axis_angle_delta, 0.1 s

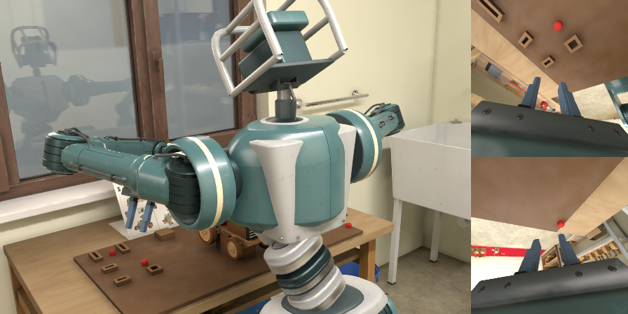R 290 -411 104, -41 -36 -84, 62 -78 3, 34. L 416 192 156, -13 40 -91, -83 -55 -13, 34. Base. Camera -709 647 640, 79 -56 -25, -58 -81 -4

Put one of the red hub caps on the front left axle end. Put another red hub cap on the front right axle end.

right position: -1.5 -3.6 -2.7; rotation: -0.45 0.75 0.48 7.4
left position: 0.8 -0.6 -2.5; rotation: 0.47 0.33 -0.82 9.2
base: 0.0 0.0 0.0
